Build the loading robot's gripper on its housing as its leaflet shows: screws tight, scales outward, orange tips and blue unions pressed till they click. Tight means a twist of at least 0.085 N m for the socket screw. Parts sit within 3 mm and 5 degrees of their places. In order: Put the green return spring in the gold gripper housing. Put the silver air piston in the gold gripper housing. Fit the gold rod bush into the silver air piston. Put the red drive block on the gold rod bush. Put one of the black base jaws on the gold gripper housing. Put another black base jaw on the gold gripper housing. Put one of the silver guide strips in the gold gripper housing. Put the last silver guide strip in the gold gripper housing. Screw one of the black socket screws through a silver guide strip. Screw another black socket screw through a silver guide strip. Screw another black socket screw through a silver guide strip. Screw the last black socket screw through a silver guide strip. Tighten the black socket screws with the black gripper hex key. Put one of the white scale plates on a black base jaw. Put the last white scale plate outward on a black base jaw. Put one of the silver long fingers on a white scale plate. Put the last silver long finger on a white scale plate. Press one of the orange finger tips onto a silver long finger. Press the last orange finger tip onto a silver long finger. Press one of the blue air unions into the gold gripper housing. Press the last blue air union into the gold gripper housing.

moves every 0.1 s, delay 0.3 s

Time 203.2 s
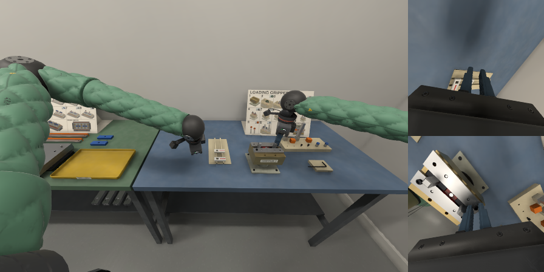C535 R591606383500600500543499590013e675549288 L491609378500587550481451585016e371522356

R500498499500448500500
R499499499500448500500e496503506
R499498499500448500500
R500497499500448500500
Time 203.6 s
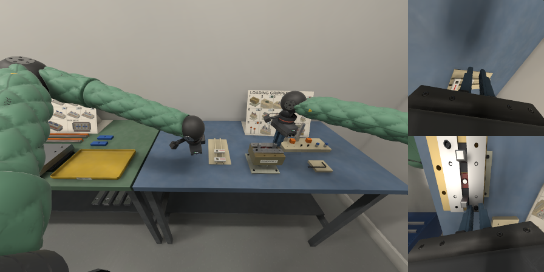C535 R591607383500600501479499598013e675550288 L491610378500587550481451585016e371522356

R500498499500449500500
R499498499500448500500e497502505
R499499499500449500500
R500498499500448500500
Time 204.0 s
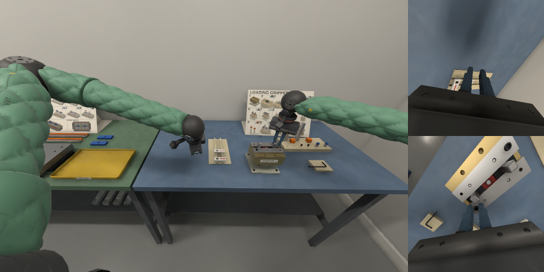C535 R591606383500600500415500553013e675550288 L491609378500587550481451585016e371522356

R500499499500449500500e496502506
R499499499500448500500
R499498499500447500500
R500498499500449500500
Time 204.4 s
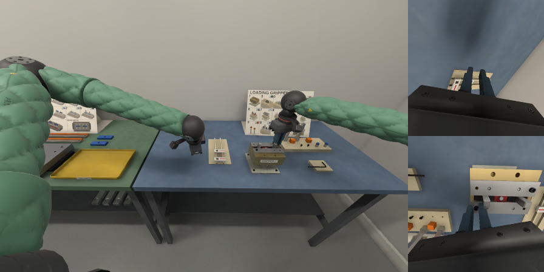C535 R591606383500600500405500468013e675551288 L491610378500587550481451585016e371522356

R500499499500448500500e496502506
R500499499499448500500
R499498499500448500500
R499499499500448500500
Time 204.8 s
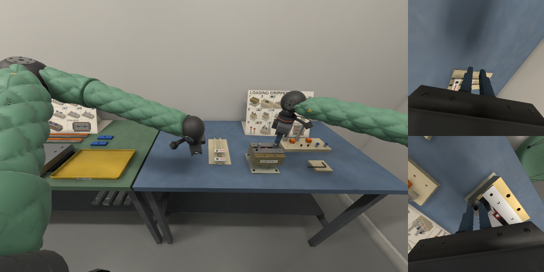C535 R591607383500600500457500410013e675552288 L491610378500587550481451585016e371523356

R500499499500448500500e497502505 Le502502501
R500498499500448500500
R500498499500449500500
R499498499499448500500e497501505
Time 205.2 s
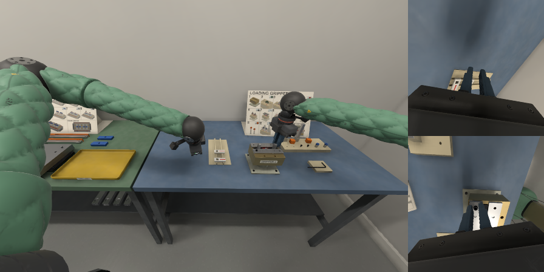C535 R591607383500600500535500406013e675553288 L491610378500587550481451585016e371523357

R499499499499448500500
R499498499500447500500
R500499499500447500500
R500499499500452500500e497503505
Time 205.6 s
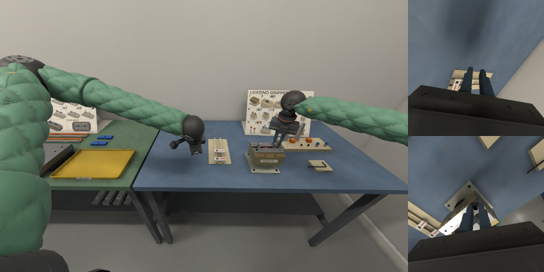C535 R591606383500600500587500450013e675552288 L491609378500587550482451585016e371522356

R500498499500470500500 Le502505503
hold
R499499499500499500500
hold
